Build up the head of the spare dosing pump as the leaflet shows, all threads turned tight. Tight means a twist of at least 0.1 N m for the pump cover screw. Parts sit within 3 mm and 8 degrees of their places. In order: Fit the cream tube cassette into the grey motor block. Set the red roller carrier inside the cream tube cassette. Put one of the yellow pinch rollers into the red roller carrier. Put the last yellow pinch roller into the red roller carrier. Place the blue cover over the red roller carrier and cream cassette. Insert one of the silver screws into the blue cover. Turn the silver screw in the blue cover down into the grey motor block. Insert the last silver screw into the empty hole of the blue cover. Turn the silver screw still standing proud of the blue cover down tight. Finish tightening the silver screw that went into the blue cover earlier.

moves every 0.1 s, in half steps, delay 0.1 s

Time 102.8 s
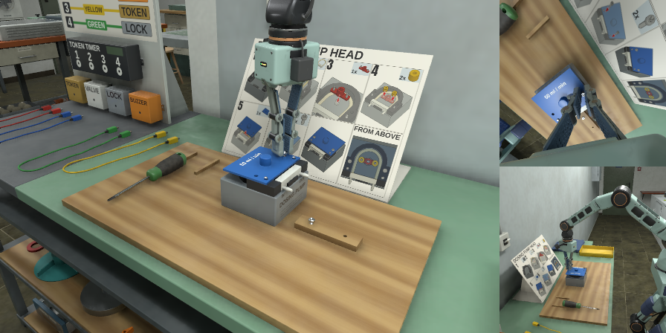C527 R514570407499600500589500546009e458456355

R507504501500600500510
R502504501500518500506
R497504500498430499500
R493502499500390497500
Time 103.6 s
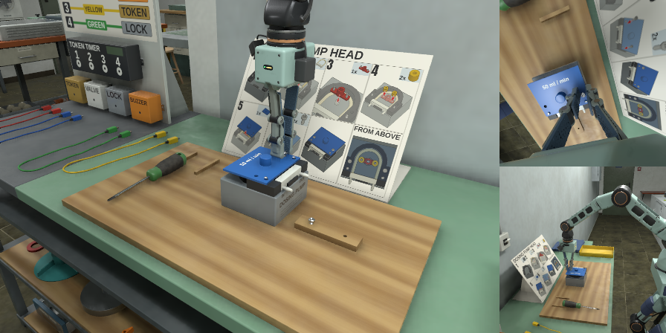C527 R513571407500600500555500584015e459456354

R499500492500380500500
R501500493498382499500
R501500493498398499485
R501500498500484500500
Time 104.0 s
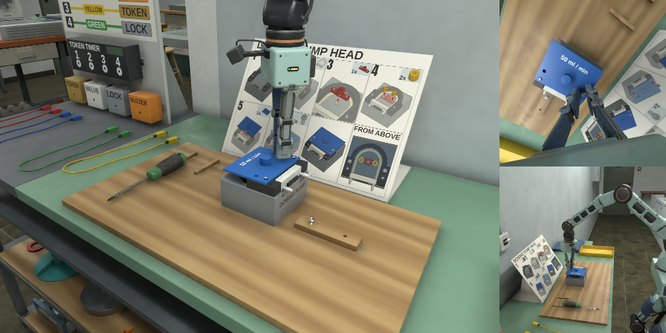C527 R513571405501600500470500595015e465454347

R499500504502570501500
R501500508502612501500
R501500508500620500500
R503500508500616500500
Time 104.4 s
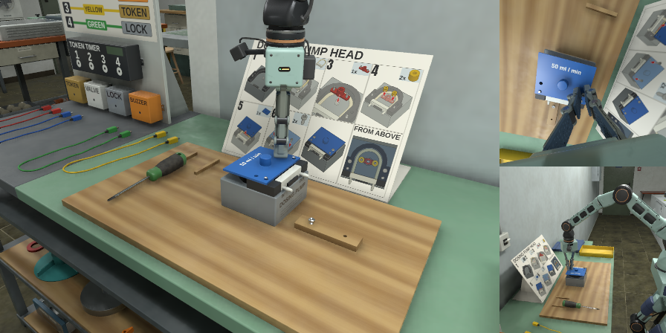C527 R513571406500600500518500598009e463454349

R505500507500618500500
R506498505500620500500
R507498504501618498500
R509498502501618498500
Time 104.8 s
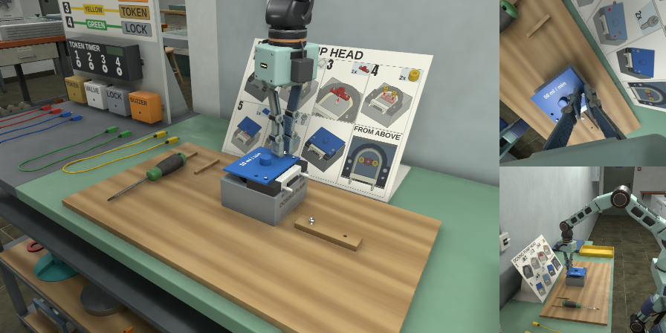C527 R514571407499600500588501547009e458456356

R507498501500602500510
R502498501500520500506e501500498
R496498499500432497500
R493500496500388497500
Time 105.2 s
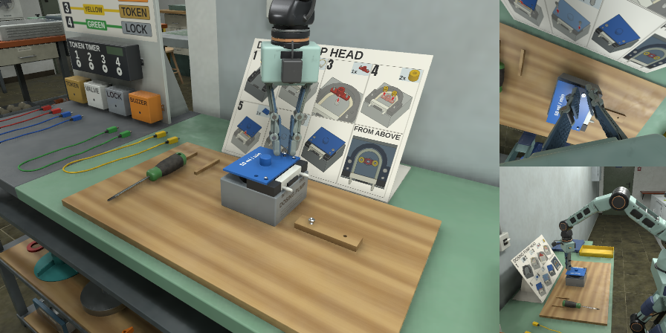C527 R515571408500600500599500511015e456458359

R493502496500382500500
R494502495500382500500
R495500493500382500500
R495498493498382499500
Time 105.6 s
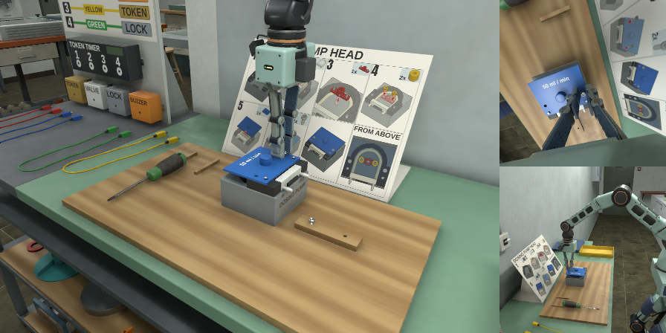C527 R513571407500600500554500584015e460455353

R498500493498384499500
R501500493500384500500
R502500494499400502485
R500500500500480500500
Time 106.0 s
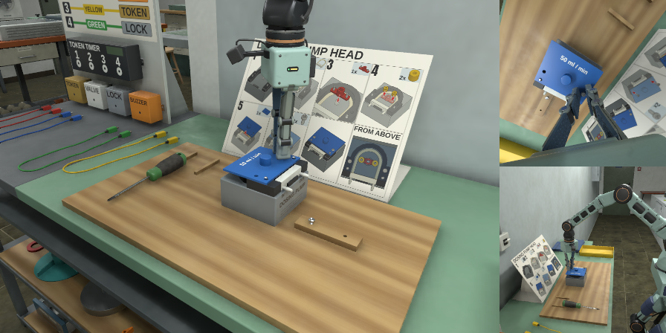C527 R513571405500600500470500595015e465454348

R498500506500570500500
R499500507500610500500
R501500508502618501500e480506523
R502500507502618501500
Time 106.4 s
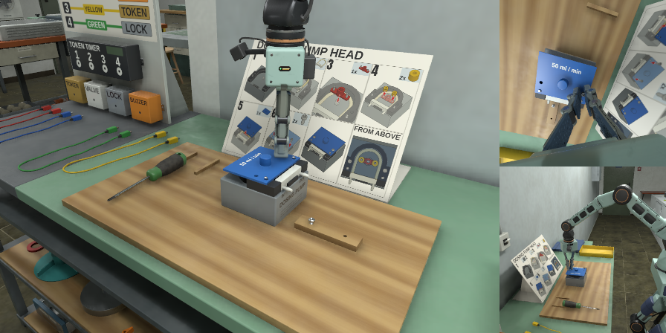C527 R513571406500600500517500598009e463454350

R503500508500620500500
R505500507500620500500
R506500505501618498500
R507500504501616498500
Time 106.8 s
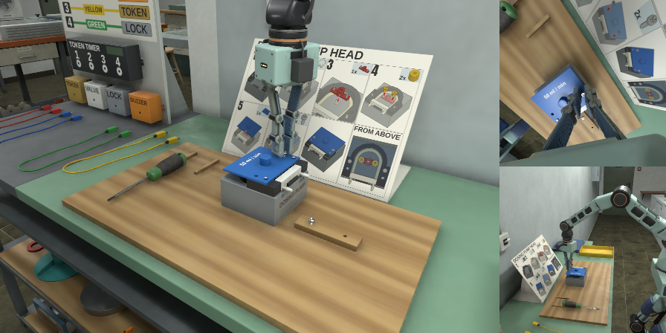C527 R514571407499600500588501547009e458457355

R506500502500602500510
R502500501500518500506
R497500500501432498500
R495498496500392497500
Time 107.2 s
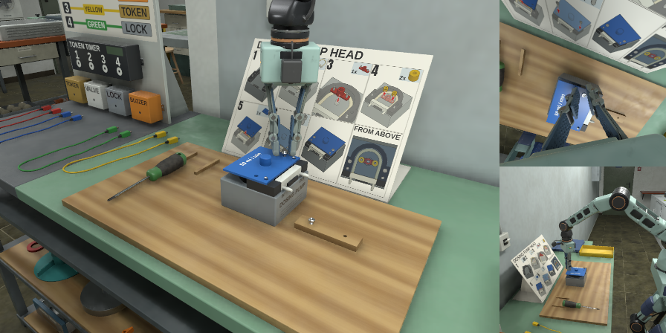C527 R515571408499600500599501510016e455458359

R493500496498382499500
R493502496500382500500
R495500493500384500500e528488468
R497500492500382500500
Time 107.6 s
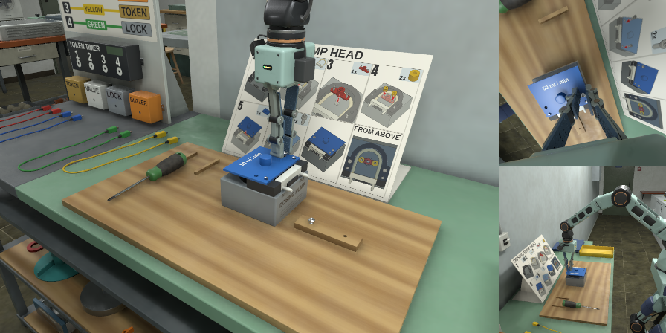C527 R513571407500600500556500583015e459456354

R499502492500384500500
R501504493498384499500
R501502493498392499500
R501502496500434500500
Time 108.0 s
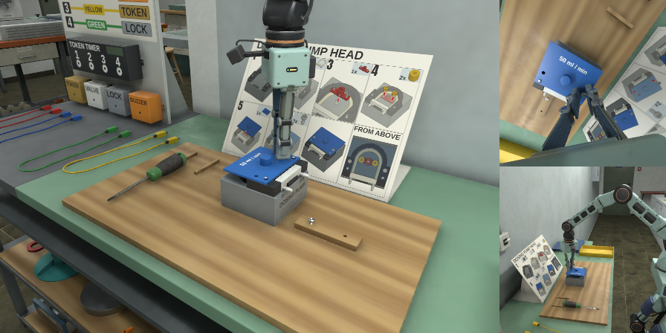C527 R513571405501600500472500596015e465454348

R501502498499476502500
hold
R500502500500500500500
hold
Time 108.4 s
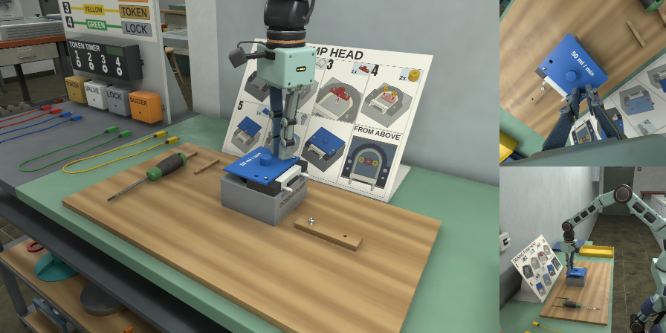C527 R513571405500600499454500589015e467454346

hold
R499502504500550500492
R498502506500598500492
R498502509502616501486
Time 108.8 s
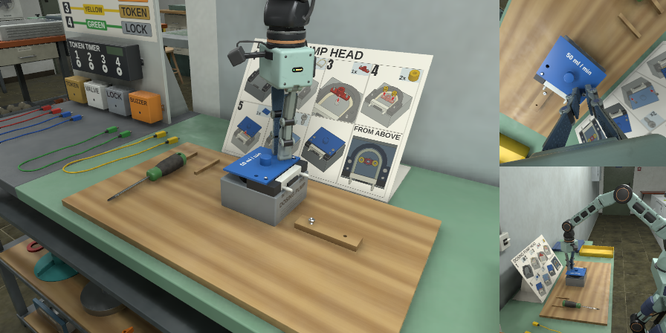C527 R513571405500600500477500597011e466454347

R501502508502616501500
R502502507500616500500
R505502507500616500500
R506502505500616500500
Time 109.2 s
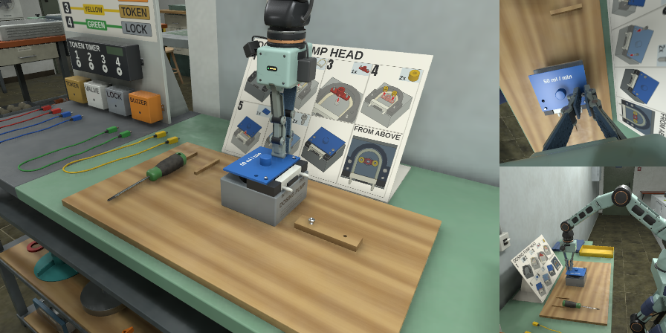C527 R513571407500600500560500580009e460455353

R506502505500616500500e482510521
R507502504500616500500
R507502501500598500510
R502500501500520500506
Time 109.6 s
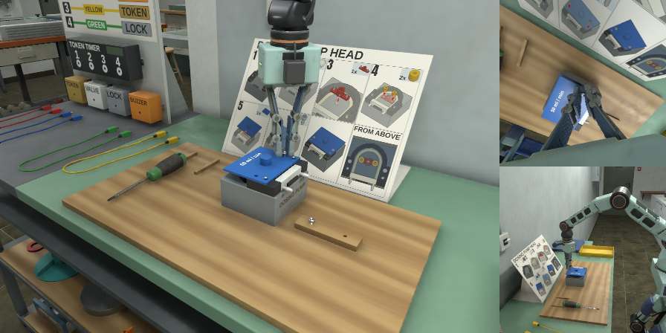C527 R515571408499600500600501506009e456458358

R496498502501430498500
R494498498500388497500
R494498495498380499500
R494500495500382500500
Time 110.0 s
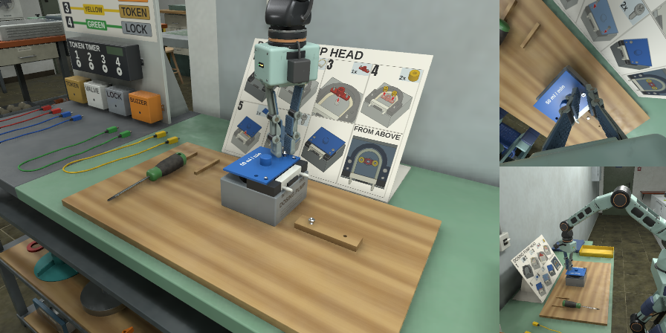C527 R514571407500600500585500552015e457457356

R497500495500382500500
R498498493500384500500
R498500493500382500500
R499500492498382499500
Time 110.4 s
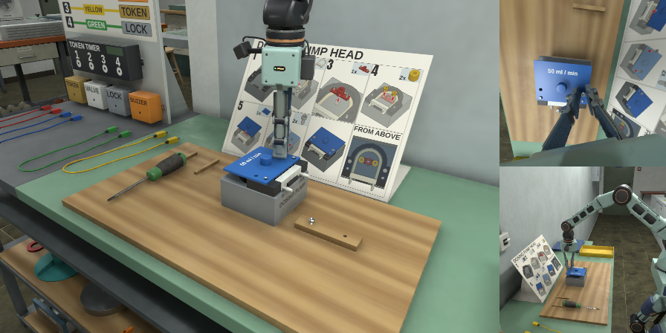C527 R513571406500600500513500599015e462455351

R501500493498398499485
R500500500500482500500e511502491
R499500504502570501500
R499500507502612501500
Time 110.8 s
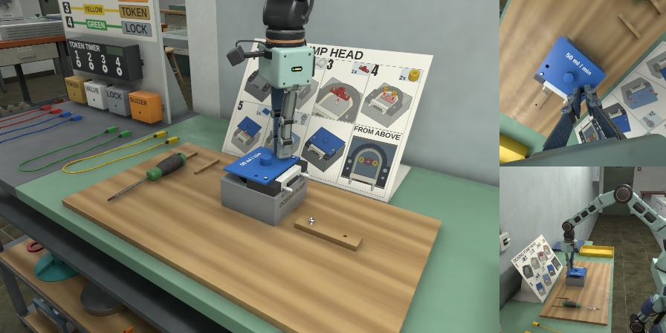C527 R513571405500600500475500597010e466454346

R501500508499618502500
R503500508500618500500
R505500507500618500500
R506500505501618498500
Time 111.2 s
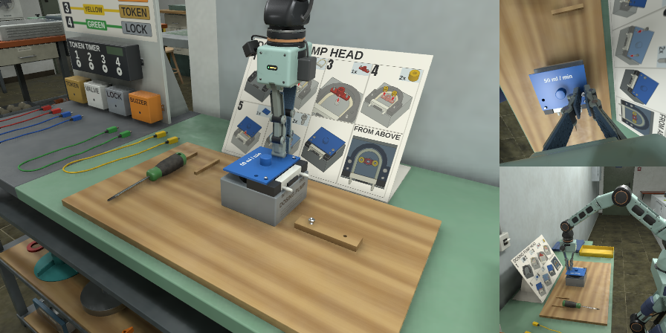C527 R513571407500600500559501580009e461455352

R506500505501616498500
R507500504501620498500
R507500501500602500510
R502500501500518500506
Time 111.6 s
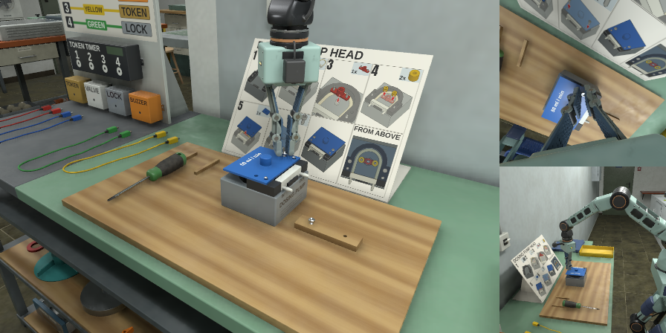C527 R515571408500600500600500506009e456458358

R496500499501430498500
R493500496500390497500
R493500496498382499500
R493500496500380500500
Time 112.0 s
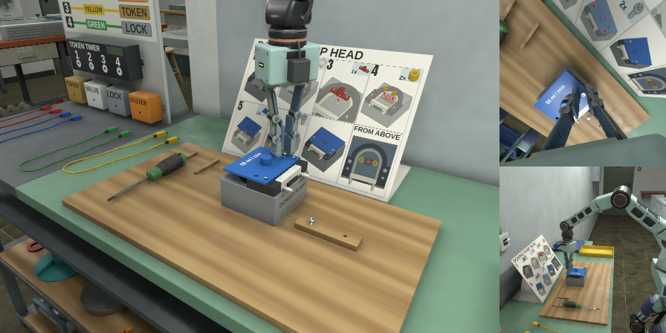C527 R514571407500600500585500552015e457457356

R497498495500382500500
R498500493500382500500e529492470
R499502492498384499500
R501500490498382499500
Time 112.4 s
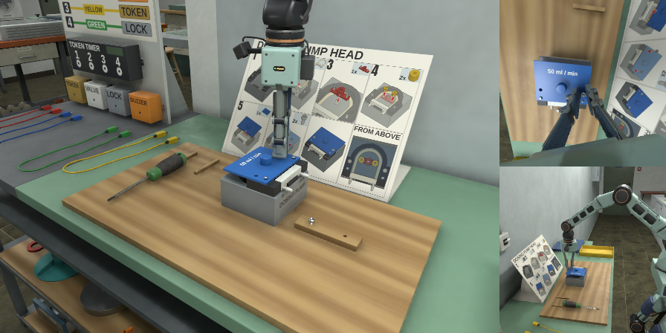C527 R513571406500600500513500599015e462455351

R500500494500398500485
R500500500499480502500
R499500504499570502500
R499500507500610500500
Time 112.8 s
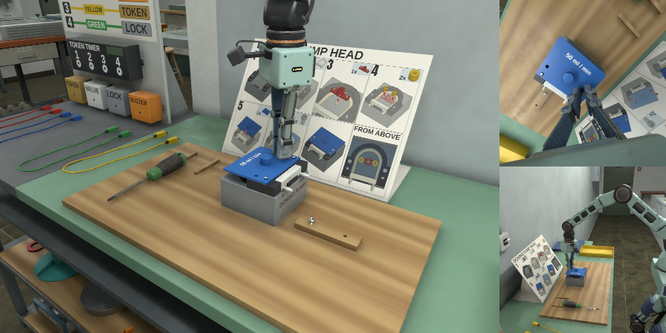C527 R513571405500600499474500597010e466454347

R501500508503618500500
R502500507502618501500
R505500507500620500500
R505500507500620500500
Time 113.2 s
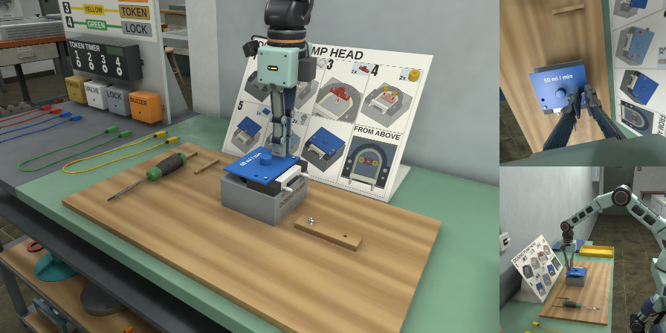C527 R513571407499600500558500581009e461455353

R506500505501620498500e482508521
R507500504501616498500
R507500501500600500510
R502498501500520500505
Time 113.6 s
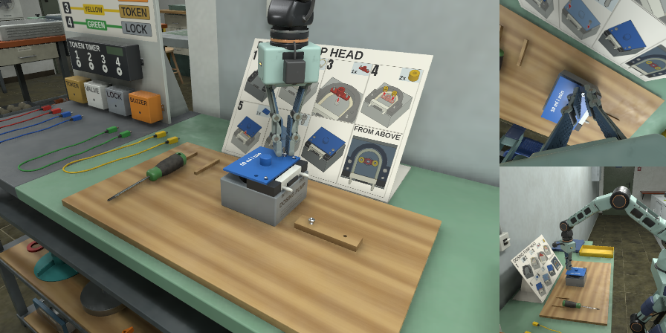C527 R515571407500600500600500506009e456457358

R496498502500430497500
R495498496500392497500
R493500496500384500500
R494502495500384500500
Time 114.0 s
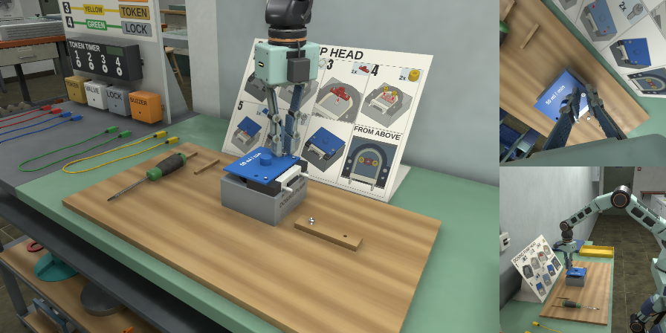C527 R514571407500600500586500551015e457457356

R495500493498384499500
R495500493498382499500
R498502493500384500500
R499504492499382502500
